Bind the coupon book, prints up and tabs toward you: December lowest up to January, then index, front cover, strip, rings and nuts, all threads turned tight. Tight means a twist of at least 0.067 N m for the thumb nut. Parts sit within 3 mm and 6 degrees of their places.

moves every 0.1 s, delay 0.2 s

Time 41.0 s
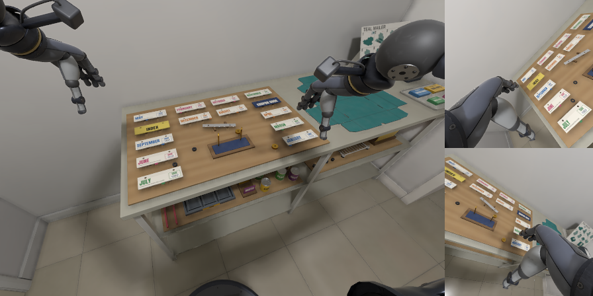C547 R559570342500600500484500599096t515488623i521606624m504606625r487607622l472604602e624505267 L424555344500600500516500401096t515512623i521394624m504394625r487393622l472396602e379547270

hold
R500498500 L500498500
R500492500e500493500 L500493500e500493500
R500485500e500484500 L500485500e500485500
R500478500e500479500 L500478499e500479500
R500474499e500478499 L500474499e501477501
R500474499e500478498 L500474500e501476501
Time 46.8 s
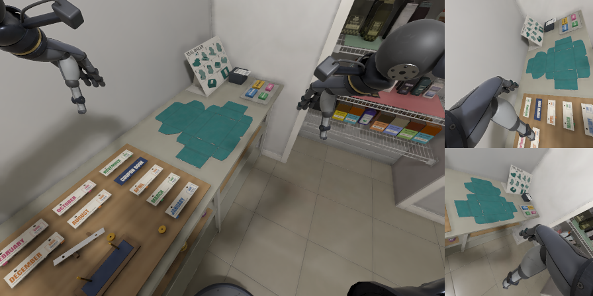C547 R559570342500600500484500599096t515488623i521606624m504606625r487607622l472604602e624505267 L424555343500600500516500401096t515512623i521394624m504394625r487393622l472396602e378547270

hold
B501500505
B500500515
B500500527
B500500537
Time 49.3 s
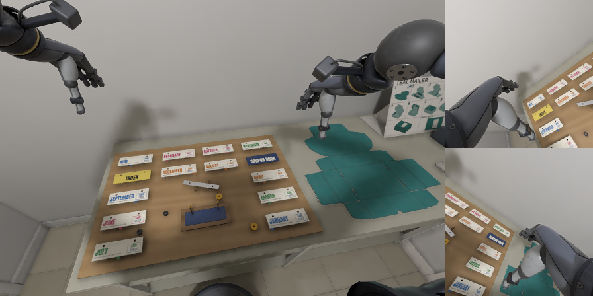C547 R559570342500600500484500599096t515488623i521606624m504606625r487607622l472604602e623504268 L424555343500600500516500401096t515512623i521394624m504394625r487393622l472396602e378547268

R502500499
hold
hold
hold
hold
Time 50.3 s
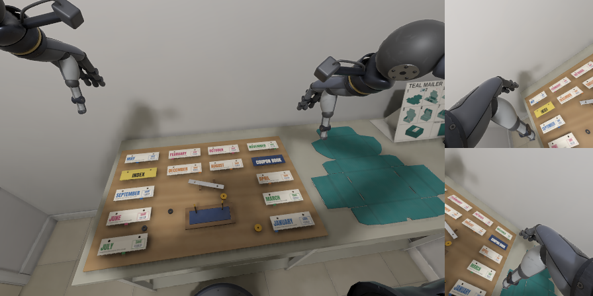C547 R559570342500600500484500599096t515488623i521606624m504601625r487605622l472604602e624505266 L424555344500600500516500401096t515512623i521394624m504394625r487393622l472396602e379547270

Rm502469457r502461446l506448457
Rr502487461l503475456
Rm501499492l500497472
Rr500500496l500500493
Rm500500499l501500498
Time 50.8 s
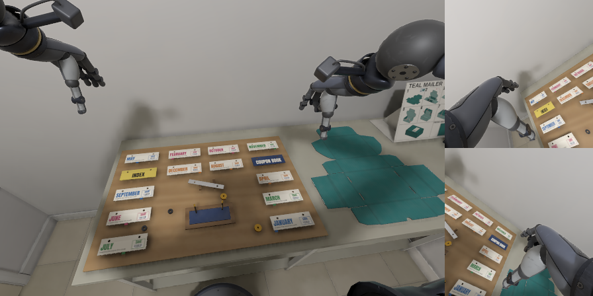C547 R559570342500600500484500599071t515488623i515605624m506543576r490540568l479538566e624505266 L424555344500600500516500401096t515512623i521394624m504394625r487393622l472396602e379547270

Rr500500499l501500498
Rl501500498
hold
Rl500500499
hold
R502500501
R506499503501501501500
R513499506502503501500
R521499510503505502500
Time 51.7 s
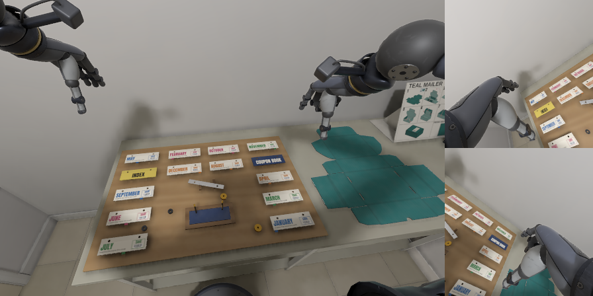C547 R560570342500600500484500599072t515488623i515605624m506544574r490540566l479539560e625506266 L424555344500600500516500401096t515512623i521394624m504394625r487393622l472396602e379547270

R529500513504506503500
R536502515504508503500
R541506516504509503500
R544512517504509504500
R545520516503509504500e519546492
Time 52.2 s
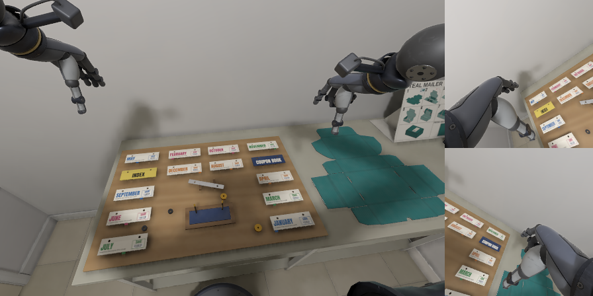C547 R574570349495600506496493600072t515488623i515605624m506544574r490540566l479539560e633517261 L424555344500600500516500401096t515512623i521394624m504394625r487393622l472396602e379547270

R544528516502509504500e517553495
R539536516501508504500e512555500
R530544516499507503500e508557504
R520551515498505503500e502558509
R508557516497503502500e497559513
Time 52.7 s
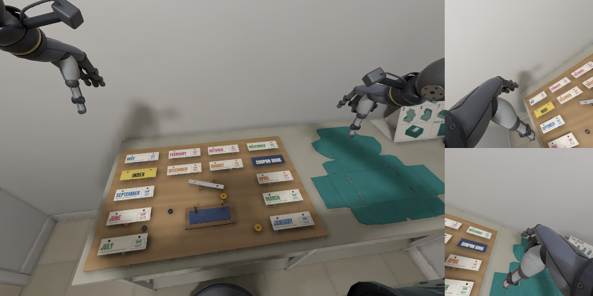C547 R593582358489599511510490599072t515488623i515605624m506544574r490540566l479539560e640539259 L424555344500600500516500401096t515512623i521394624m504394625r487393622l472396602e378547270

R495559517497500501500e491556519
R480556520497498500500e485552526
R470555519496496499500e479551529
R461549519497493497500e475544531
R455543517497492496500e473536531
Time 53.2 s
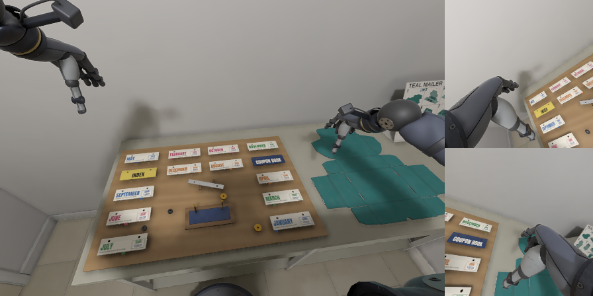C547 R595611367485599506514496599072t515488623i515605624m506544574r490540566l479539560e636568268 L424555344500600500516500401096t515512623i521394624m504394625r487393622l472396602e378547270

R451535516498491496500e472530531
R450529515499490495500e471525530
R453522513500490495500e472519527
R458516511501492495500e475513523
R464512508501493495500e479509519
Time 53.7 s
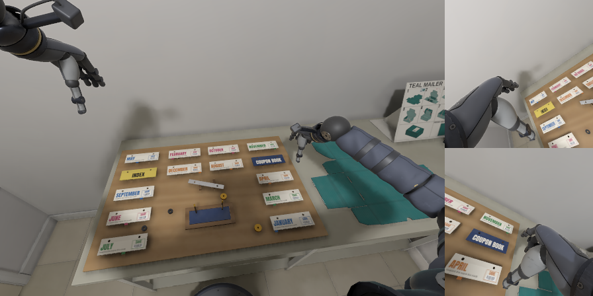C547 R569634376493600499496501600072t515488623i515605624m506544574r490540566l479539560e619589287 L424555344500600500516500401096t515512623i521394624m504394625r487393622l472396602e379547270

R471508506501494496500e483507515
R480504504501495497500e488504510
R489502502
R496501501
hold
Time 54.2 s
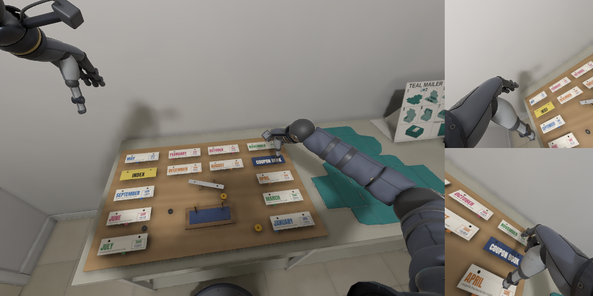C547 R553639379500600500485500599072t515488623i515605624m506544574r490540566l479539560e610593294 L424555344500600500516500401096t515512623i521394624m504394625r487393622l472396602e379547270

hold
hold
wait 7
Li499500500m500508500r500503501
Li497500500m500530494r500525500l501510505
Li495500500m501553474r501555484l504540505
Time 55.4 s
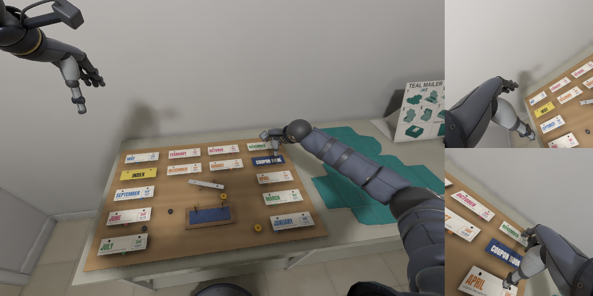C547 R553640379500600500485500599072t515488623i515605624m506544574r490540566l479539560e610593294 L424555344500600500516500401096t515512623i521394624m504394625r487393622l472396602e379547270

Li495500500m502552453r502559458l507562484
Lm502531457r502539446l506553457
Ll503525456
Ll500503472
Lm500500498l500499493
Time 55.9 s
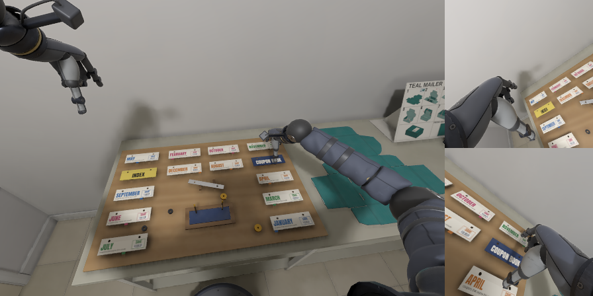C547 R553640379500600500485500599072t515488623i515605624m506544574r490540566l479539560e610593294 L424555344500600500516500401072t515512623i515395624m506456577r490460571l479463570e379547270

Lm500500499r500500499l501500498
Ll501500498
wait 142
R499502506t500503501i500492502 L503507502t500497501i500508502
R498504514t500511502i500483500 L506515504t500489502i500517500
R496508523t500511501i500484497 L510525507t500489501i500516497
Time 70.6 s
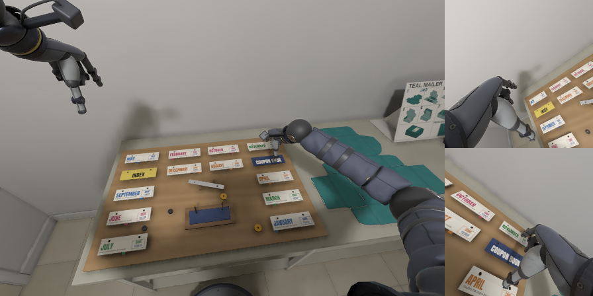C547 R553640380500600500485500599071t515488623i515605624m506544574r490540566l479539560e609593295 L424555344500600500516500401072t515512623i515395624m506457575r490460566l479461560e379547270

R496511530t500512500i500488492 L513533510t500488500i500512492
R495514538t500509496i500495492 L517541512t500491496i500505492
R495514542t500510491i500496492 L519546513t500490491i500504492
R494513539t500505493 L520549514t500495493
R495512533t500503495i500499498 L520549514t500497495i500501498
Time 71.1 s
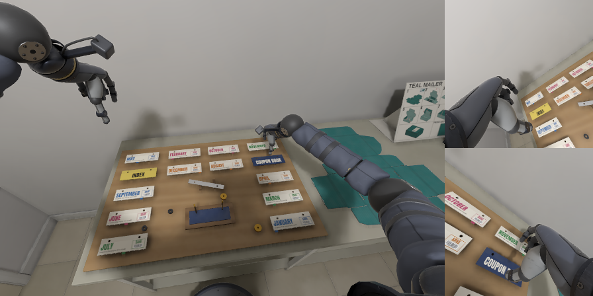C547 R551644392500600499485501599046t515503624i515585618m506544574r490540566l479539560e600594302 L430569348500600500516500401046t515497624i515415618m506457575r490460566l479461560e380553272

R497509524t500502499i500498500 L520549513t500498499i500502500e510520509
R498505516t499502496i499500500 L520549513t499498496i499500500e511520509
R499502508i500501500 L520548513i500499500e513520510
R500501503t500501497i500501500 L520549513t500499497i500499500e516523511
L520549514e516522510
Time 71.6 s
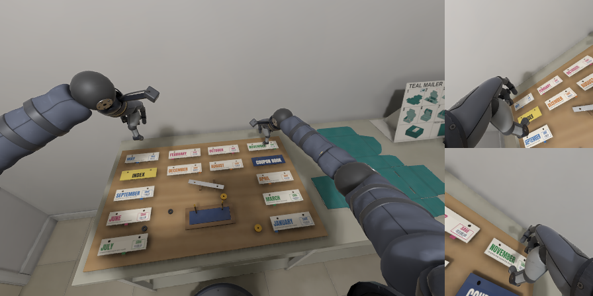C547 R548650408500600500485500599037t515511615i515582614m506544574r490540566l479539560e583592311 L442598356500600500516500401037t515489615i515418614m506457575r490460566l479461560e387567279

L520549514
L520548514
L520549513
L520548513
L519547513
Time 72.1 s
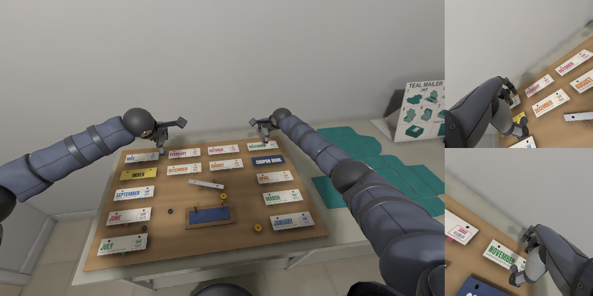C547 R548650409500600500485500599036t515511613i515583614m506544574r490540566l479539560e583592311 L452624364500600499516500401037t515489613i515417614m506457575r490460566l479461560e397579285

L517542512e522516507
L515536510
L510525508
L507517504
L503508502
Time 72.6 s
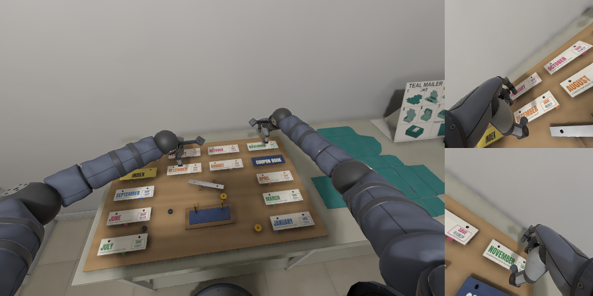C547 R548650409500600500485500599036t515511613i515583614m506544574r490540566l479539560e583592311 L461647370500600499516499401037t515489613i515417614m506457575r490460566l479461560e409588288

hold
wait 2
L500500500
L500501500
L500505500500501500500
L500511500
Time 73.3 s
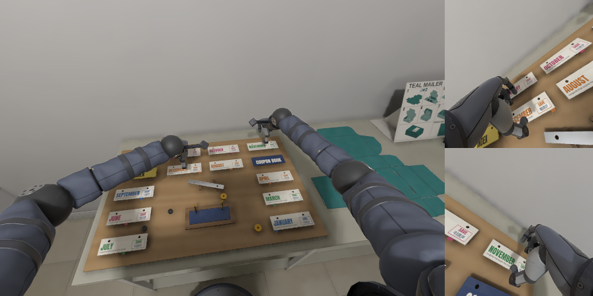C547 R548650409500600500485500599036t515511613i515583614m506544574r490540566l479539560e583592311 L462650371500600500516500401037t515489613i515417614m506457575r490460566l479461560e410589289

L500519500
L500524499
L500525499
L500524500
L500519500
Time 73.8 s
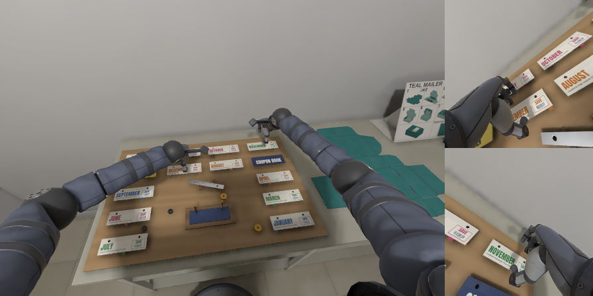C547 R548650409500600500485500599036t515511613i515583614m506544574r490540566l479539560e583592311 L462659371500600500515500401037t515489613i515417614m506457575r490460566l479461560e413593288

L500513500t501497495i501504494
L500508500t501495494i501505494
L500505500i501505495e501499501
L500504500t500496497i500504498
L500503500t500496499i500504500
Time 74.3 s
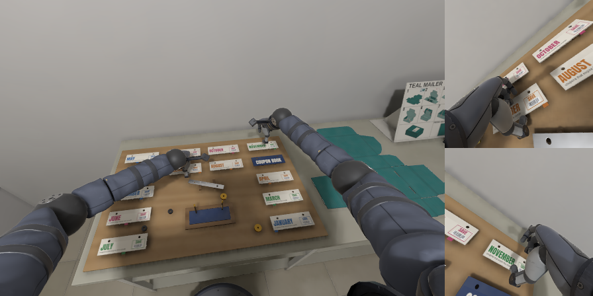C547 R548650409500600500485500599036t515511613i515583614m506544574r490540566l479539560e583592311 L462667371500600500515500401031t516485608i516422608m506457575r490460566l479461560e416596287

L500503499t500498500i500502500r500500499
Lm500500497r500499498l500500498
Lt500498499i500503499r500500497
Lm500500497r500500497l501500497
L500499500m500500497r500500497l501499498
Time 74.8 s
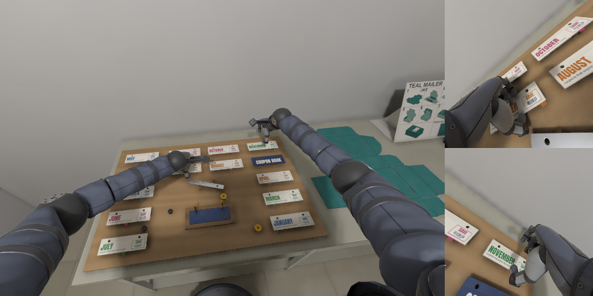C547 R548650409500600500485500599036t515511613i515583614m506544574r490540566l479539560e583592311 L462668371500600500515500401027t516482607i516424608m506457573r490460565l479461559e416596287

L500497500r500499498
L500494500l500499499
L500489500
L500484500
L500476500
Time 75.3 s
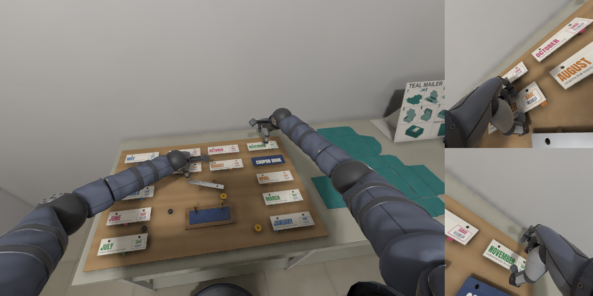C547 R548650409500600500485500599036t515511613i515583614m506544574r490540566l479539560e583592311 L462666371500600500515500401026t516481606i516425608m506457569r490459562l479460556e415595287

L500468499
L503460496e487482504
L507458489
L515465478
L522476467
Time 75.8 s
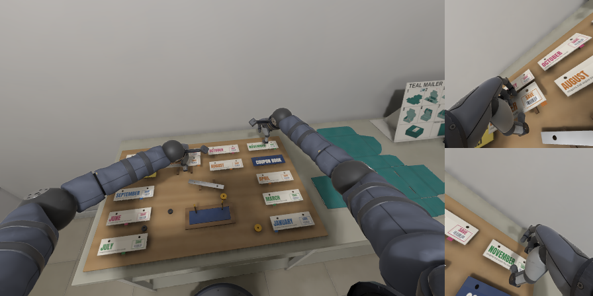C547 R548650409500600500485500599036t515511613i515583614m506544574r490540566l479539560e583592311 L463653371500600500515500401026t516481606i516425608m506457569r490459562l479460556e411590288

L527489461
L528499459
L529503459e507510498
L527504460e508509499
L524503465e510509500
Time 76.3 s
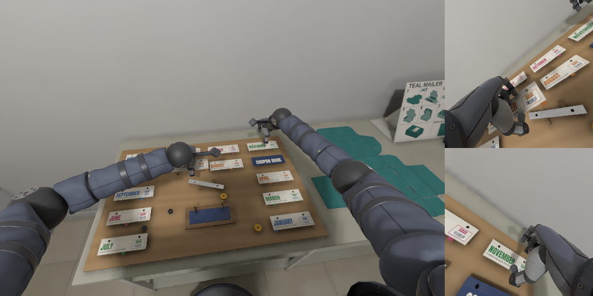C547 R548650409500600500485500599036t515511613i515583614m506544574r490540566l479539560e583592311 L476642352500600500515500401026t516481606i516425608m506457569r490459562l479460556e409591287

L520503470e510509499
L515501478e508507500
L510501485
L505501493
hold
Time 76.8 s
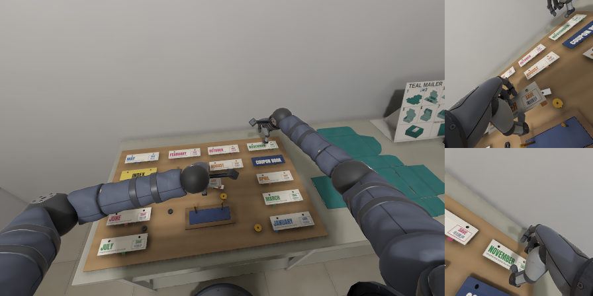C547 R548650409500600500485500599036t515511613i515583614m506544574r490540566l479539560e583592311 L487643337500600500515500401026t516481606i516425608m506457569r490459562l479460556e413595287

L500500500500499500500
hold
hold
L502502493
L505504486500501499500
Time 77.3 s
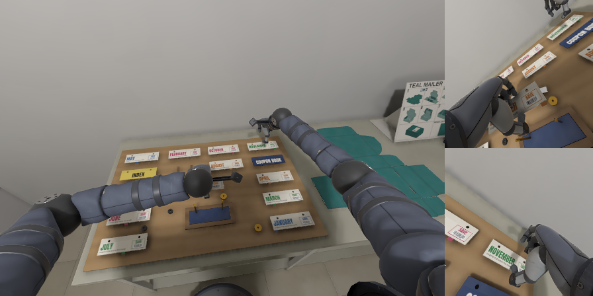C547 R548650409500600500485500599036t515511613i515583614m506544574r490540566l479539560e583592311 L488643335500600500516500401026t516481606i516425608m506457569r490459562l479460556e414595286

L510506477
L512507471501500498500
L513509468501500498500e504511493
L511509472501501498500
L507509483
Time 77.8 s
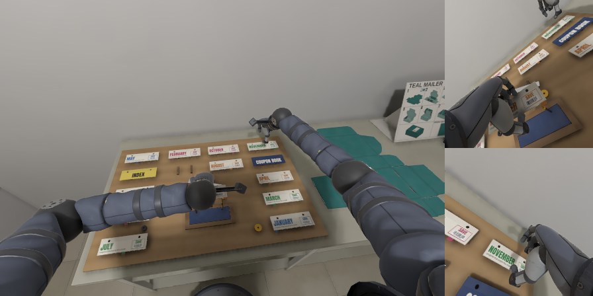C547 R548650409500600500485500599036t515511613i515583614m506544574r490540566l479539560e583592311 L492646325502600501515501401026t516481606i516425608m506457569r490459562l479460556e415600283

L502511492
L500509498
L499505501
L500503501
L500503500
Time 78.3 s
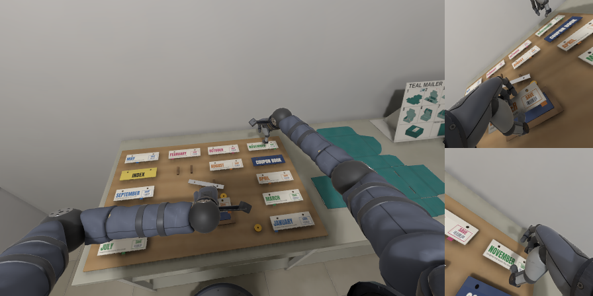C547 R548650409500600500485500599036t515511613i515583614m506544574r490540566l479539560e583592311 L495651319503600502514501401026t516481606i516425608m506457569r490459562l479460556e416603281

L500503500
L500503500
L500504500
L500504500
L500503500
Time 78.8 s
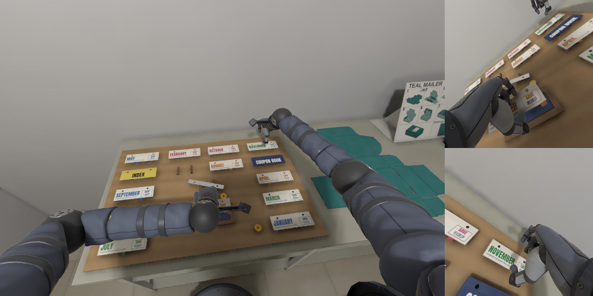C547 R548650409500600500485500599036t515511613i515583614m506544574r490540566l479539560e583592311 L495653319503600502514501401026t516481606i516425608m506457569r490459562l479460556e416604281

hold
hold
hold
L500506500
L500513500
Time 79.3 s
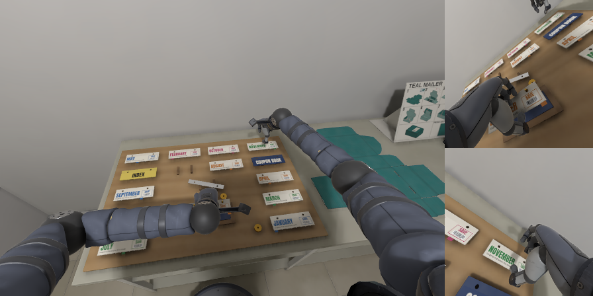C547 R548650409500600500485500599036t515511613i515583614m506544574r490540566l479539560e583592311 L495654319503600502514501401026t516481606i516425608m506457569r490459562l479460556e416604281

L500520499
L500524499500500499500t500499500i500502499e501505495
L500522499i500501500
L499516500t500501500i500499500
L500509500t499502500i500498500
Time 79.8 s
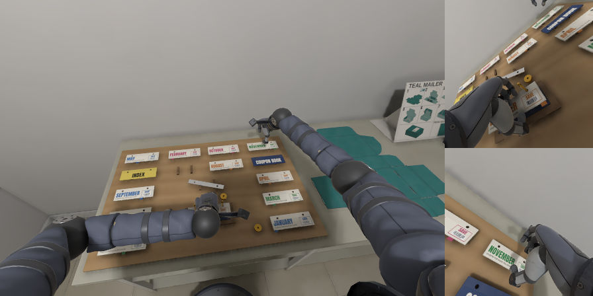C547 R548650409500600500485500599036t515511613i515583614m506544574r490540566l479539560e583592311 L495664319504600502514501401026t516481607i516425608m506457569r490459562l479460556e417607278

Lt499504502i499497501
Lt499504504i499496503
Lt499504505i499494506m500500502r500500502l500500501
Lt500503504m500500503l500500502
Lt500503503i500498503m500500504r500501503l500501503
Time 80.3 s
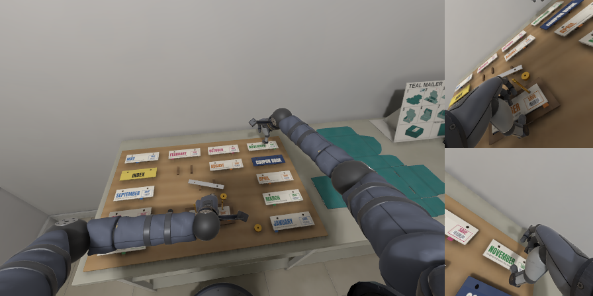C547 R548650409500600500485500599036t515511613i515583614m506544574r490540566l479539560e583592311 L495666319504600502514501401034t515486610i515419611m506457570r490459562l479460556e417608277

Lr500500502
Lm500500502r500500502
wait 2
R500505500 L500492500
R500512500 L500483500
R500520499 L500472500
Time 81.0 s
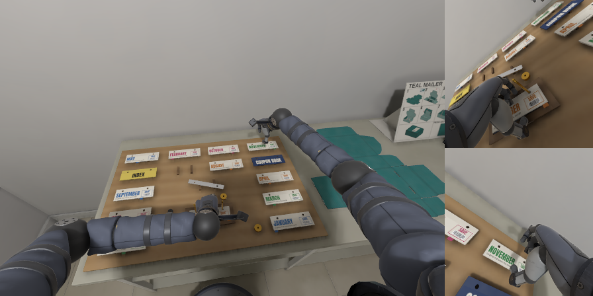C547 R548650409500600500485500599036t515511613i515583614m506544574r490540566l479539560e582592311 L495666319504600502514501401038t515489613i515417614m506457574r490460566l478461559e417607278

R500524499 L499465500e496488510
R500526499 L496456501e494484513
R500524500 L490455503e490482511
R500519500 L474470507e476482501
R499513500t501503495i501496494 L458488512e463482489
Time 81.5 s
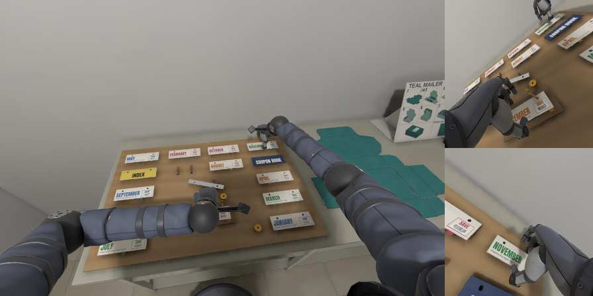C547 R548661409500600500485500599036t515511613i515583614m506544574r490540566l479539560e577595311 L494648319504600502514501401038t515489613i515417614m506457574r490460566l478461559e414601282

R499508500t501505494i501495494 L449500514499500501500e457483481
R499504500500499500500i501495495 L447505515e459482478
R500504500t500504497i500496498 L448507515500500501500e461482477
R501504500t500504499i500496500 L449506515e465482476
Rt500502500i500498500m500500499 L449506515500500501500e469482475
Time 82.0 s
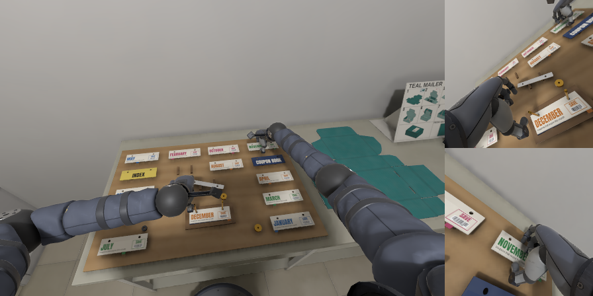C547 R548667409500600500484500599029t516516607i516577608m506544574r490540566l479539560e574596312 L471644325503600501514500401038t515489613i515417614m506457574r490460566l478461559e394591273

Rt500501500m500500497r500501498l500501498 L448506515e473482476
R500500500t500502499i500498499r500500497 L448506515500499501500e476483477
Rm500500497r500500497l500500497 L448506514e480484479
Rm500500498r500500498l500500498 L449506514500500501500e483484481
Rt500501500m500500498r500501498 L451506514
